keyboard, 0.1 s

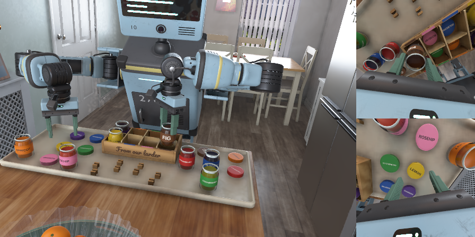R -366 442 854, 0 100 0, -94 0 -35, 68. L -5 388 834, 0 100 0, -57 0 82, 51. Base. Camera 1409, 3 39 92, 100 -7 0

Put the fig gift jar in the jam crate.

R> f11 L> f11 x11
